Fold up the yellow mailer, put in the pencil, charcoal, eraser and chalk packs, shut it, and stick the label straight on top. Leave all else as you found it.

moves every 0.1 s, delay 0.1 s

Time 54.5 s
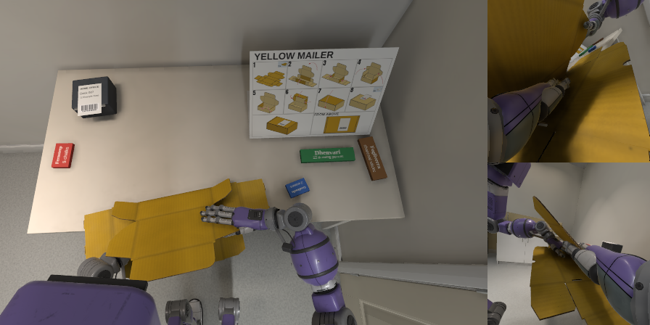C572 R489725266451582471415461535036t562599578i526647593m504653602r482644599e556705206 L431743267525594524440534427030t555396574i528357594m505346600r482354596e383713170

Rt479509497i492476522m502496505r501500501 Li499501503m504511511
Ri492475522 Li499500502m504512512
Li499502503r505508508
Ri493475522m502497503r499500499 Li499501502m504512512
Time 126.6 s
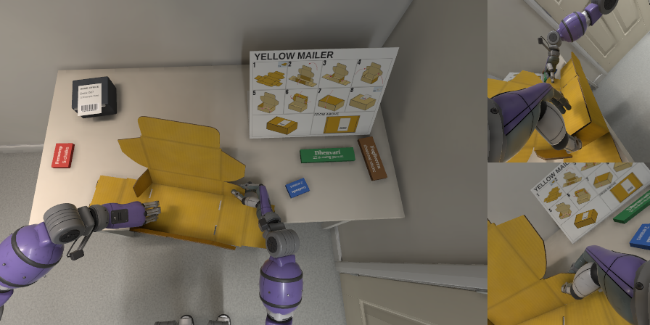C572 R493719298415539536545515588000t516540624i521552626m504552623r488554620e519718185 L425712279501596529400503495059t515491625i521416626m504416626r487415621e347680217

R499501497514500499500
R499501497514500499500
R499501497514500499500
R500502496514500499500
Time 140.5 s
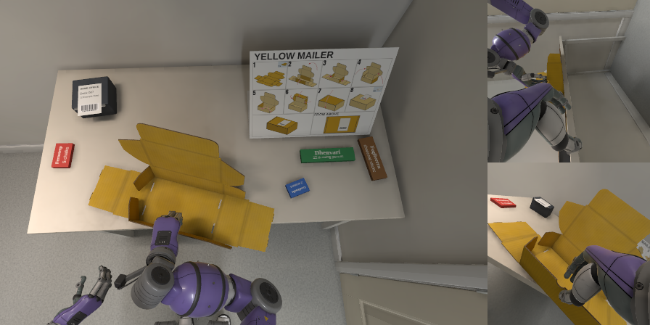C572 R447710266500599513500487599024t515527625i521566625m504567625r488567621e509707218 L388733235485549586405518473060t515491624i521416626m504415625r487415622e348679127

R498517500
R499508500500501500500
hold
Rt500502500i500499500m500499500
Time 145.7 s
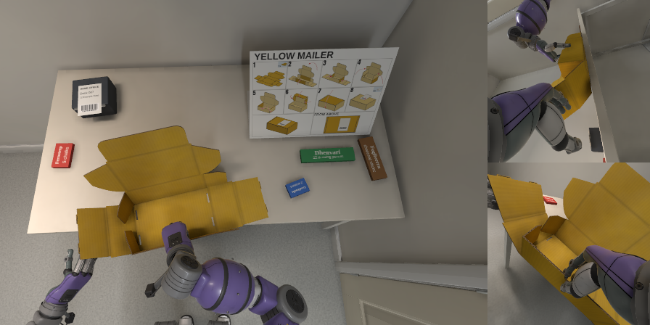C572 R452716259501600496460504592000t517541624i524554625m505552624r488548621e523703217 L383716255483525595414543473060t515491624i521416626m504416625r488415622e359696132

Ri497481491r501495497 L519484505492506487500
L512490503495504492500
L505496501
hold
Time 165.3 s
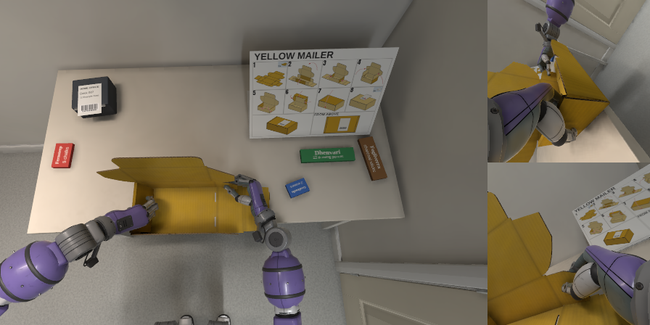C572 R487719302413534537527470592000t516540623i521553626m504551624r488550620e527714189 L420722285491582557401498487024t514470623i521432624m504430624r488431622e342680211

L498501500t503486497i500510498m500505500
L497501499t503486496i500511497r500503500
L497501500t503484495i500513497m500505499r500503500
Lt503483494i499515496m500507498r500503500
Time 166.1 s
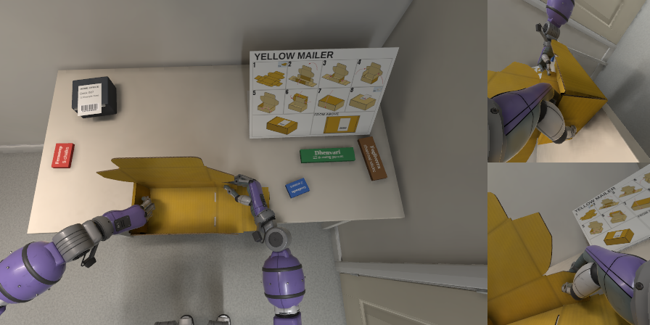C572 R487719302413534536527470592000t516540624i521553626m504551624r488550620e527714189 L419722285492582557401499487016t514467623i521436624m504436624r487437622e342679211

Lt504476491i500515495m500506498
Lt504475490i499515495m500507498r500504499
Lt504475490m500507498
Lt503477490i499511496r501505499
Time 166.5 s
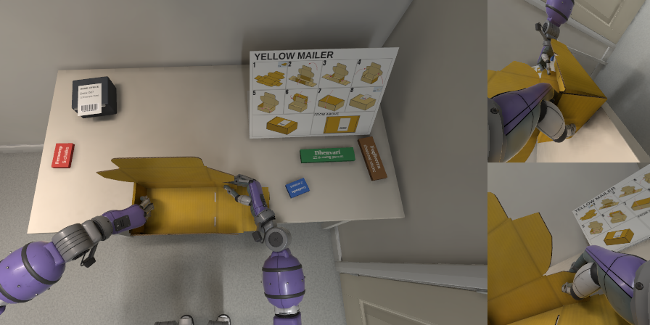C572 R487719302413534537527470592000t516541624i521553626m504551624r488550620e527714189 L419722285491582557401499487005t515462622i521443623m504441623r487440621e342679210

Lt504475489m500505498
Li499511496
Lm500505498r500505498
Rt497520491i499481491m501494497 L502501501
Rt498507498i500494498m500498499
Rt500499500i501500500m500501500r500501500 Lm500505498
Rt500499500i501501500r500502500
Rt500498500i500501500m500502500r500503500
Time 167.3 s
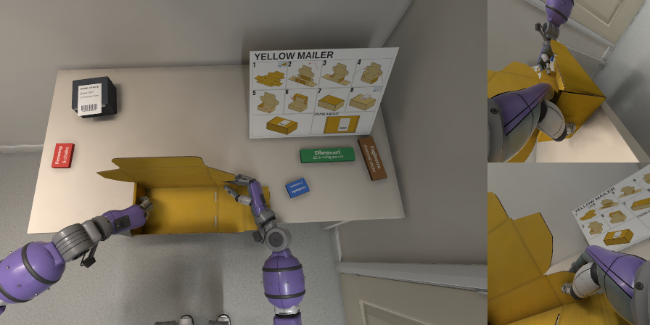C572 R487719302413534537527470592000t516539624i521555627m504553624r488551620e527714189 L419722285491582557401498487004t515462622i520444623m504442623r487441621e342679211

Rt499498500i500502500m500502500r500503500 Lt504475489m501506498
Rt499494500i500509500m500506500r500507501
Rt499492500i500510498m500509500r500510501
Rt499494501i500507499m500509501r499509501
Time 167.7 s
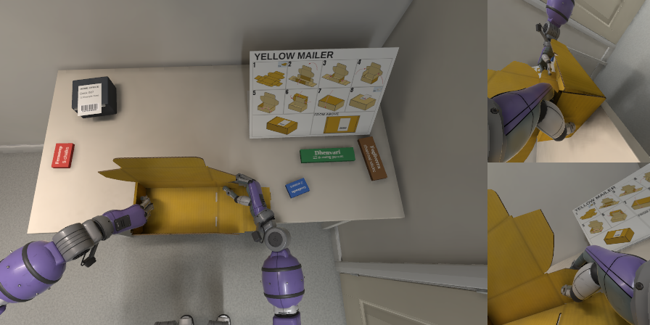C572 R486720302413534536527470592012t515534624i521562626m504559624r488558620e527714189 L419722285492582557401499488004t515462622i520443624m505442624r487441621e342679211

Rt500497500i500502499m500505501
Rt500497500i500501500m500503501r499504501
Rr500503501
R502500500499500499500 Lm500507496
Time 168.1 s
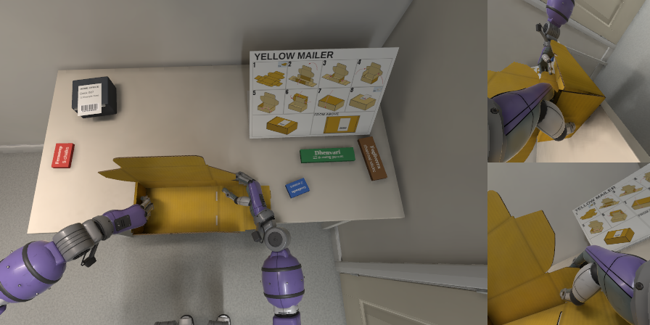C572 R486720302413534536527470592021t515529624i521566625m504565625r487565622e527714189 L419722285492582557401499488004t515461622i520443624m505441624r487441621e342679211

R509496501492502499500m500501500
R517491501486504499500
R520489500483505499500
R518489500484505498500
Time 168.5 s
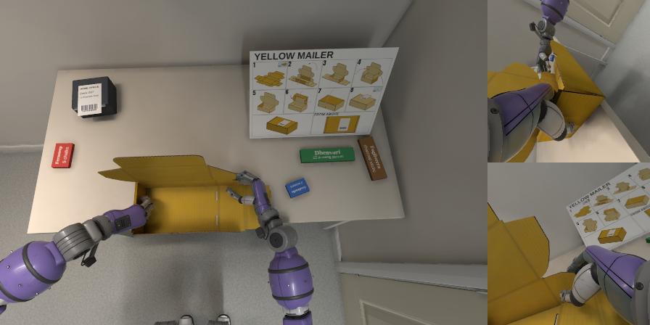C572 R492717302415541534530485594022t515529624i521566625m504565625r488566622e537709189 L419722285492582557401499488004t515461622i520443624m504442623r487441621e342679211

R512491500492501496500
R505493498502496494500
R500495496508492493500 Lt503477489m500508496
R498495496512490492500
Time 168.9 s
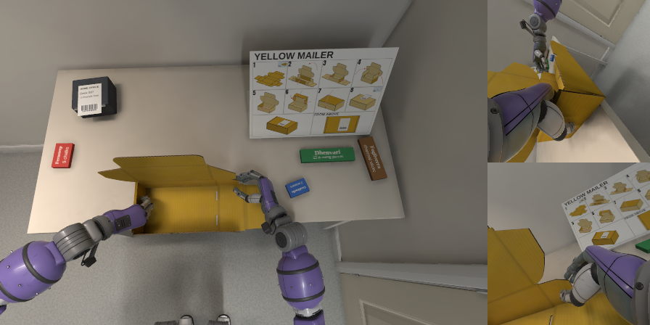C572 R495714301418548530526485595022t515529624i521566625m504566625r488566622e542705190 L419722285492582557401499488004t515461622i520443624m504442623r487441621e342679211

R496495496513489491500
R495495496513489492500
R494495495513489492500i500499500
R494496495513489492500m500499500
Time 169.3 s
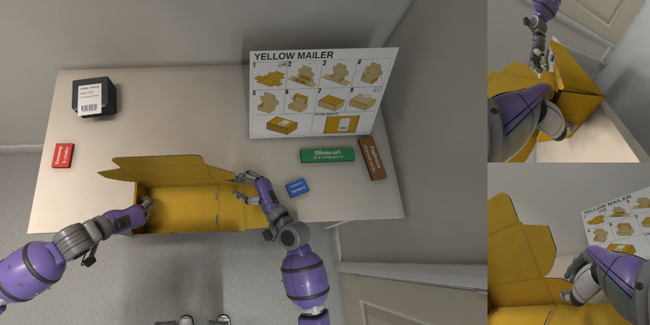C572 R493712299420553527507464593022t515529624i521566625m504566625r488566622e543704191 L419722285492582557401499488004t514461622i520443624m504442623r487441621e342679211

R494496495513489491500
R494496495513489492500
R493497495513489492500
R493497495513489492500
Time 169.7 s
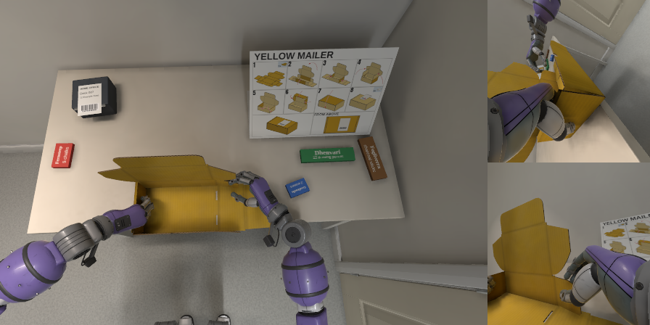C572 R491711297423558525488447584022t515528624i521565625m504566626r488566622e541706193 L419722285492582556401499488004t514461622i520443624m504442623r487441621e342679211

R494496495512489491500m500498499
R494495496512489491500m500499499
R494496495513489492500
R494496495513489492500m500501500 Lt503478490i500511496r501506498
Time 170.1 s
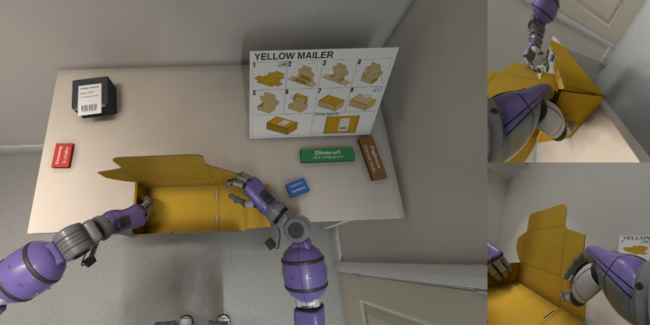C572 R488709294426563524467435569021t515528624i521565625m504564625r488566622e539706196 L419722285492582556401499488004t514461622i520443624m504442623r487441621e342679211

R494496494512490492500m500501501
R493496493512489492500
R493496493513489491500m500501501
R492496492513489491500
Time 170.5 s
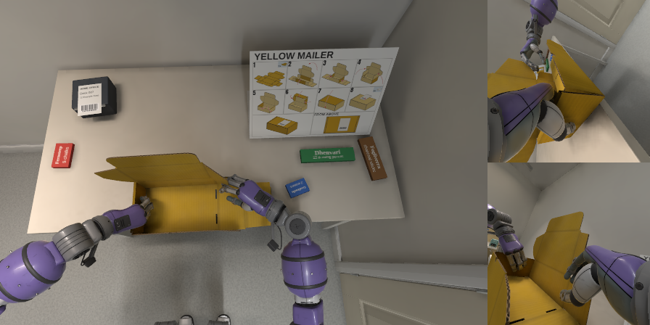C572 R486707292431568526450429550022t515528624i521565625m504565626r488566622e538705198 L419722285492582557401499487004t515462622i520443624m504442623r488442621e342679211

R492496490513489492500
R491496487512490492500
R489495481507494492500
R486495474502498492500
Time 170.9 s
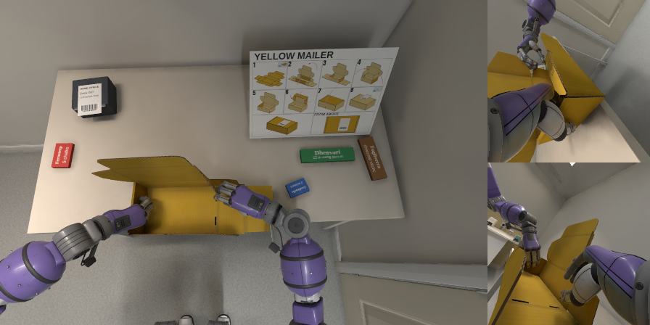C572 R482705286436571528436430531022t515528624i521565625m504566626r488566622e540705197 L419722285492582557401499488005t515462623i520443624m504442623r488442621e342679211

R481494463499501493500m501500499
R478493454498503494500 Lt502475490i500512496m501510496
R477492451497503494500
R477494451497503494500
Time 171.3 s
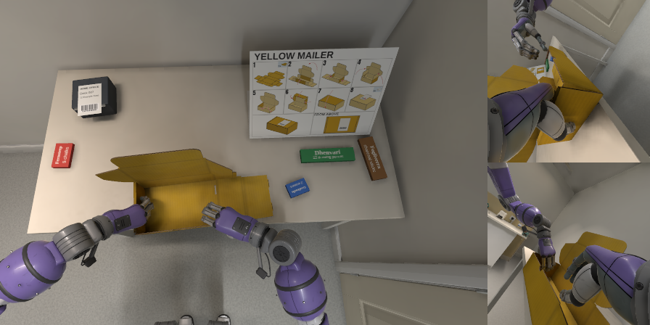C572 R474703268445578528430438535022t515528624i521565625m504565625r488566622e546703185 L419722285492582557401499487004t515461623i521443625m504442623r488442621e342679211

R479505458497502495500
R482518468498501497500
R485535479499501499500 Li499513494m500511494
R487544488
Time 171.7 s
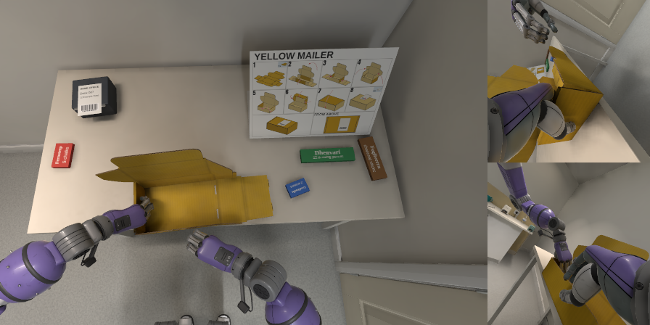C572 R466710254450582527428443539022t515528624i521565625m505566625r488566622e547704173 L419722285492582556401499487004t515461623i521443625m504442624r488442621e342679211

R493531495
R498512499
hold
hold
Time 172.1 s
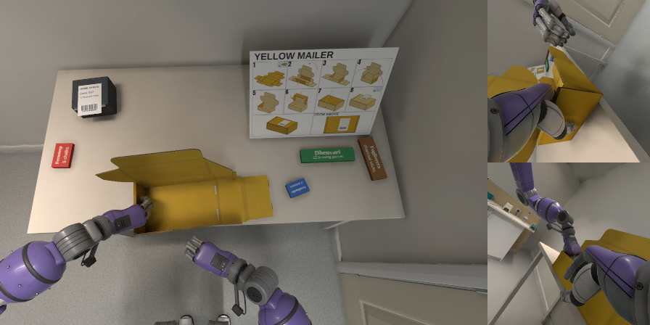C572 R464718252450582527428443539022t515528624i521565625m505566625r488566622e545706170 L419722285492582556401499487004t515461623i521443624m503442623r488442621e342679211

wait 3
R500500501
Lt501476490
hold
hold
Lt500483493i500508497m501509495r500504498
R501500501 Lt500488495i500505498m501508495r500503499
R502499505500499500500 Lt500490496i500503499m501506496
R503499509500497500500 L499502501t500492497m501505497r500502499
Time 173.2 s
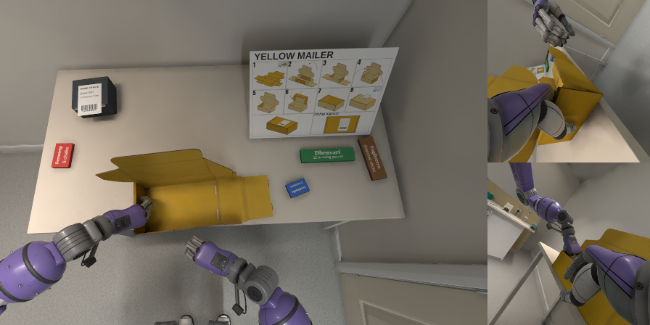C572 R464718253449582527428443538022t515528624i521565625m505566625r488566622e545706171 L420722285492582556401499487005t515462623i521442624m503442623r487442621e342679211

R503499511500497500500 L499506501t500494498i500503499m501504498
R504499511500497500500 L499511500i500502499m501503499
R504499511500497500500 L499514500t500495499i500502500r501501500
R503499512500497500500 L499516500t502495499i500501500m500502500
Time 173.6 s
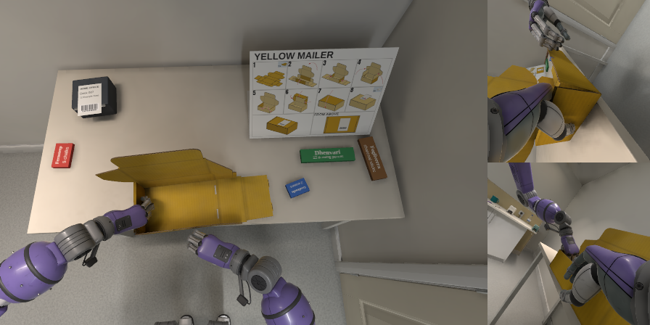C572 R466717258448582525426442535022t515528624i521565625m505566625r488566622e545705177 L420725285492582557401499487006t513463623i521442624m504442623r487442621e342680210

R503499512499497500500 L499516500
R503498511500497500500 L498517500m500501500
R502499508 L498517500t503493498i500502499m500499501
Rr499501500
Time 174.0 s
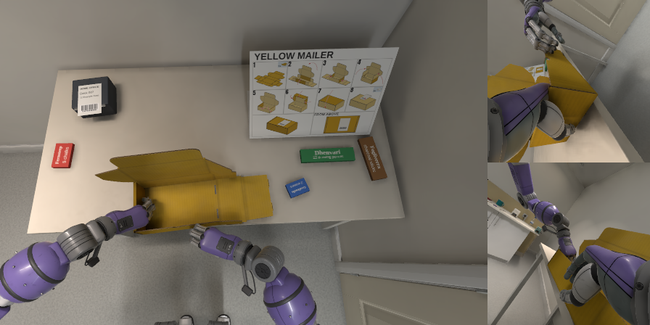C572 R467717261447582523424442531022t515528624i521565625m505566625r488565622e545705182 L420726285492583556401500487006t512464624i521443624m504443623r488443621e343681210

hold
Li500501500
Rr499502500
hold
R501497502 Lt504490497i500503499m500501500
R505481499 L498510501t505480493i499508497m500504499r500501500
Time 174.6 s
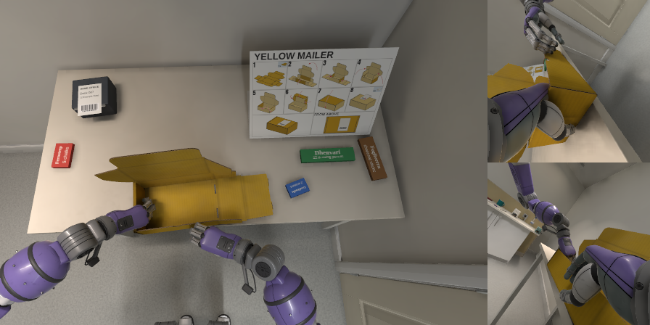C572 R467717261447582523424443531022t515528624i521565625m505566625r488565621e545705182 L420726285492583555401499487007t512464624i521443624m504442624r488443621e343681211

R509465497 L498506501t507470486i499514494m500507497r500503499
R514465503500500501500 L498502501
R518472513501500503500r500499500 L499499501t506470486i500516494m500508497
R523489526502501506500 L499498501i500516493r500504499
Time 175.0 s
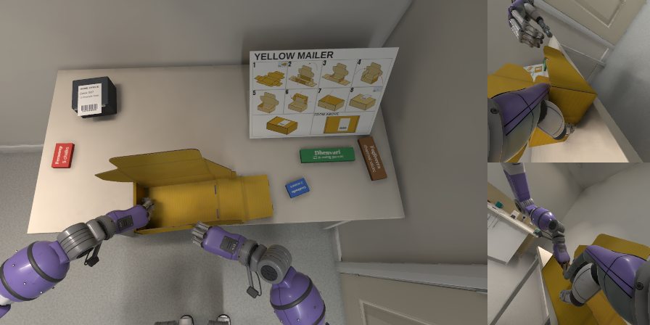C572 R472704262446581523425442531022t515528624i521565625m505566625r487567622e550700184 L419726285492583555401499487004t513462623i520443624m504443624r488443621e343681210

R527503535503503508500
R529511538504503509500 Lt505477490i498512495m501506497r500503499
R530513538504504508500 L501499499t504479492i498510496m501505498
R532515535503508505500 L501500494501504500500
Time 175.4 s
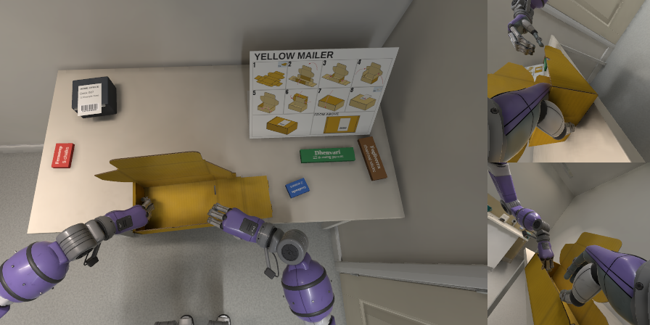C572 R483705277438573529434432531022t515528624i521565625m505566625r487566621e545704190 L419726285492582556401499487004t513462623i521444624m504443624r487443621e343681210

R532516532502513503500 L502500488501508500500t505476489i499512495m500506497r501504499e493491497
R533518529501515501500 L503500485500510499500t504479491i499510496m500505498r501503499
R534519528501516500500 L503500486500509499500
R535520528501516501500 L501500492500506500500t505476489i499512495m501506497r500504498
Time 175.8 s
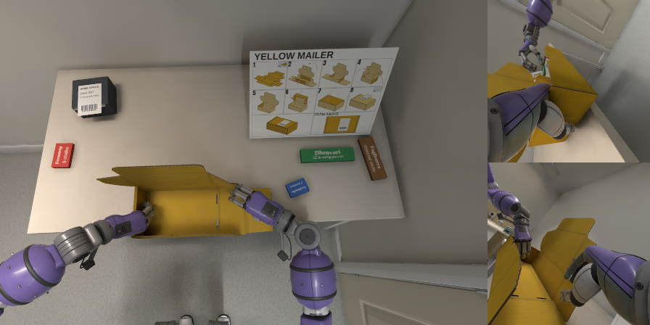C572 R498712291441569542443428540022t515528624i521565625m505566625r487566621e541705191 L420726280498582557400499498004t513462624i521443624m504443625r488443622e340678208

R532519526501514501500 L501500497t505473487i500514494m501507496
R520512517500509500500 Lt506470485i500516493m500508496
hold
hold
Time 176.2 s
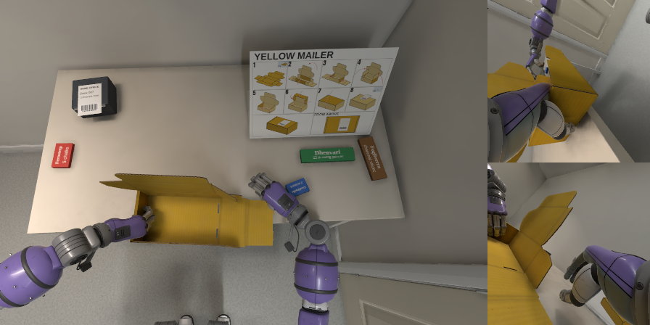C572 R509718300448568551451427548022t515528624i521565625m505566625r487566621e539706193 L421726279500582557400498502004t513462623i522444624m504443624r488443621e340677208

Lt504477490i498512495m501506497r500503499
Lt504479492i498510496m501505498
hold
R500500498500501500500 L500496500t502489496i499505498m500503499r500502499
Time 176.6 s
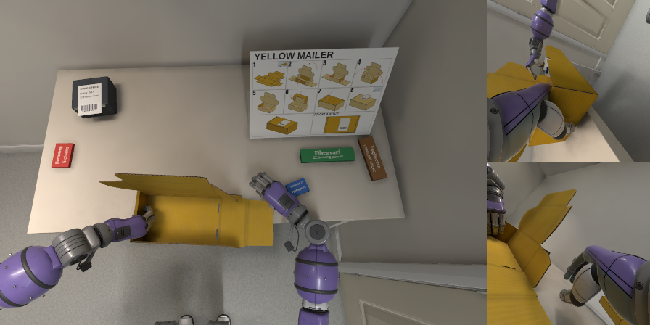C572 R509718300448569551451427548022t515528624i521565625m505566625r487566621e539706193 L421726279500582557400499502004t513462624i522444625m505443624r487443621e340677208

R501500494500502500500 L500490500t500499500i501500500m499500500r501500500
R501499493500502500500 L500488500t500501500i501499500m499499500r500499500
Lt500501500i501498500m500498500r500498500
L499493504496499500500t501501499i500497500m500498500r500498500
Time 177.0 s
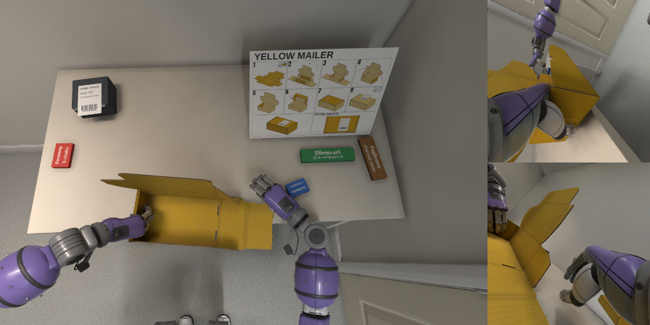C572 R509717298450568553453427549022t515528624i521565625m505566625r487566621e540707190 L421722279500582557400499502008t512465624i522442625m504441625r488441622e339676209

R500501500 L499485511489499500500t501501499i500497500m500497500r500497500
L500476516483499500500t500505499i500495500m500495499r500495500
L501474515481499500500t501506500m500495500r500495500
L503474510481498499500t501505501i499496501
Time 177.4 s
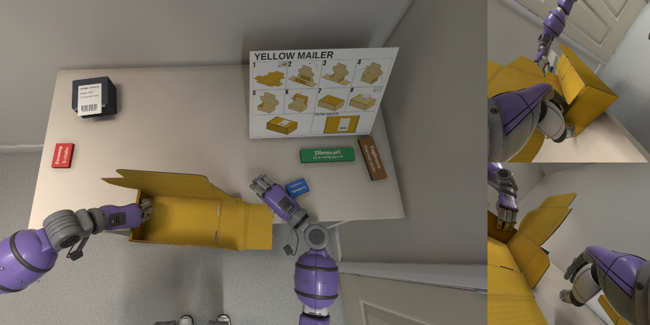C572 R509718298450569552453427549022t515528624i521565625m505566625r487566621e540707190 L421714284499592538400499501017t513469623i522437625m504436624r488436622e343673218

L505474503482497499500t502503501e512486523
L511477499483495499500
L521484498484492499500
L529497498487490499500
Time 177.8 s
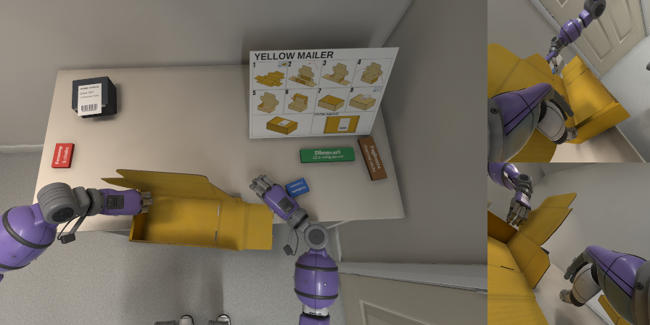C572 R509718298450569552452427549022t515528624i521565625m505566625r487566621e540707190 L426705283499599514400500493022t515472624i521435626m504435625r488435622e350668228

L533513499491490500500
L531530499495493500500
L524544500
L516546500
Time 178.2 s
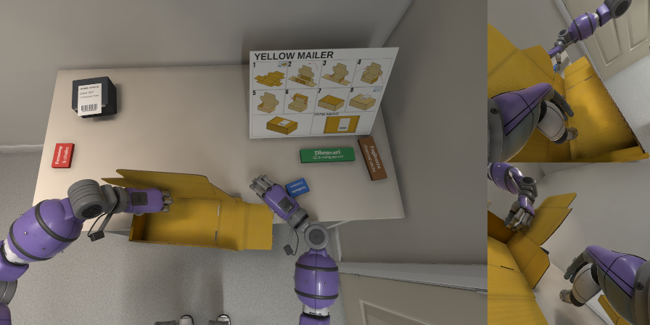C572 R509718298450569552452427549022t515528624i521565625m505566625r487566621e540707190 L438716282498600504401499484022t515472624i521435626m504435625r488434622e359674232

L509539500
L505529500
L502521500
L499515500
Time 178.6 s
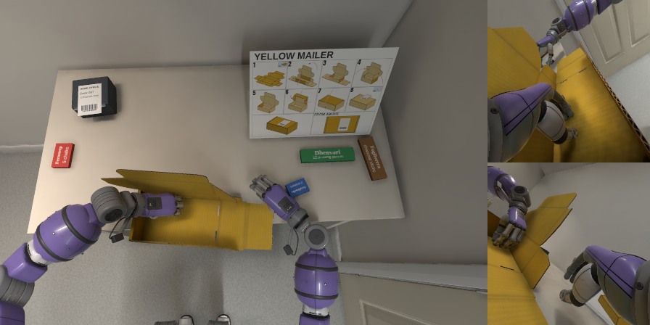C572 R509717298450569553452427549022t515528624i521565625m505566625r487566621e540707190 L442727282499600505401500484021t515472624i521438625m504435625r488434622e362679231

L498515500i499497501
R500501502500501500500 Li499496501
Li499495501
R500501501500500500500 Lt501498501
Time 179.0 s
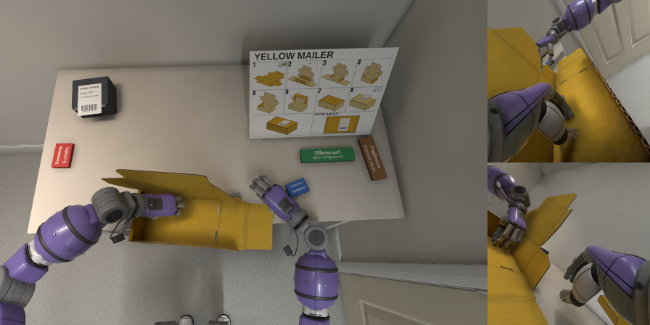C572 R509717297450568553453427550022t515528624i521565625m505566625r487566621e540707190 L442727282499600505401500484021t514473624i521438624m504435625r488434622e362680231

R495504502500496500500 Lt501499500i500496501
R487510502500490500500 Lt501495499i500500501m500501500
R480513502500485500500 Lt501490498i500503500m500502500
R479513501500484500500 Lt501488497i500504499m500503499
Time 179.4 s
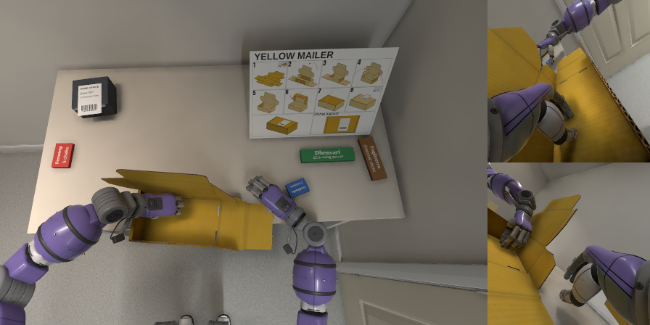C572 R504721297443568546447427543022t515528624i521565625m505566625r487566621e538707195 L442727282499600505401500484021t515473624i521438624m504436625r488434622e362680231

R483510492499489500500
R489507478499497500500 Lt501490498i500503500m500501500
R490504469500505500500e506509459 Lt501496500i500501501
R486502466500509500500e504509451 Lt501501500i500499501m500499500
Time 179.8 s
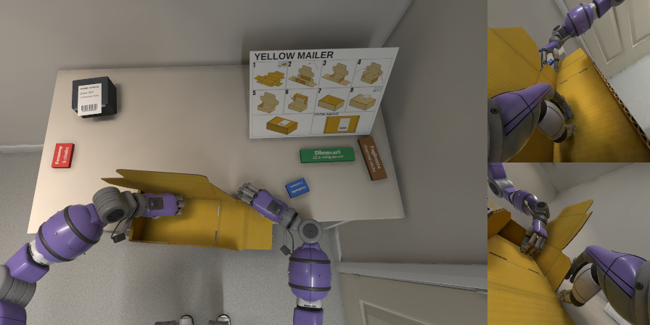C572 R498724289441568543444427540022t515528624i521565625m505566625r487566621e538709189 L442727283500600505401501484010t515464622i521441623m504438624r488434622e362680231

R479502470498510498500 Lt500502501i500497501m500499500
R472501475496511495500 Lt500504501m500498500
R466499484495509494500i501500500 Lt500505502i500496502
R463498492494506495500
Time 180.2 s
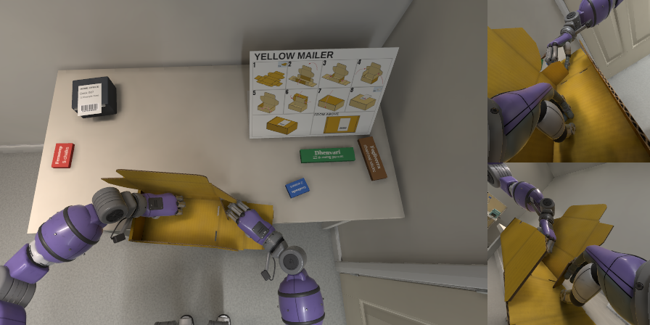C572 R487724278452574547447433551022t515529624i521565625m505566625r487566621e540710174 L442727283500600506401501484010t515463622i521440623m504436624r488434622e362680231

R462498501496505496500 Lt500506502i500496502m500499501
R463498509498505498500
R471498511499503499500 Lt500507502i500495502
R486500507m499501501
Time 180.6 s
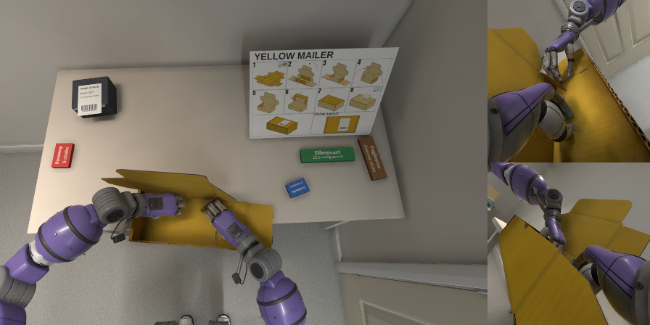C572 R473723280458578547448437558022t515529624i522565625m505565625r487564621e534713178 L442727283500600506401501484010t515464622i521440623m504436625r488434622e362680231

hold
Rr501502501
R511502498500499501500
R530503492501497501500e527485488
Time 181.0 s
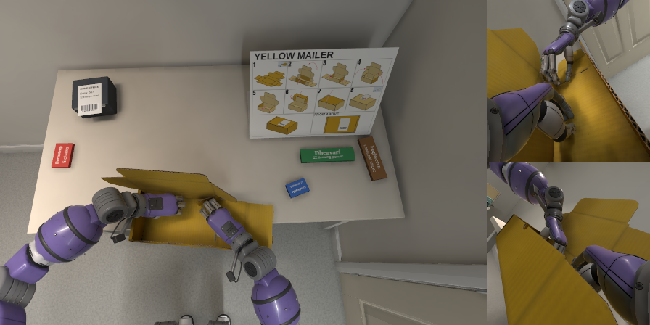C572 R474723280457577547448437557022t515528624i522565625m504565625r488565622e535712177 L442727283500600506401501484010t515463622i521440623m504436625r488434622e362680231

R545502490502495502500r500502500e531481485
R549499494504493504500r499500500e520487487
R545492491505494505500e510492485
R539484479504494505500
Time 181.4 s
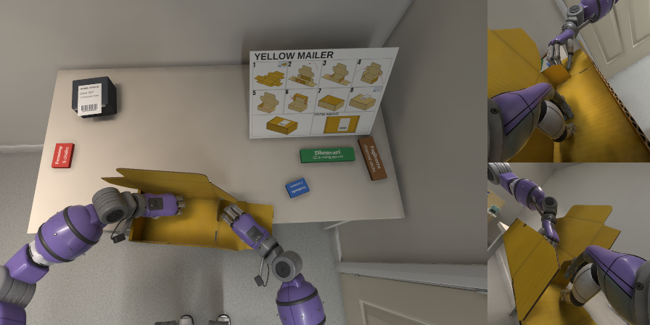C572 R493722275450573547447431550022t515528624i522565625m503565625r487566622e544706171 L442727283500600506401501484010t515464622i521440623m504436625r488434622e362680231

R533481469503495504500
R529482465502495503500
R520487461501496502500
R510493455
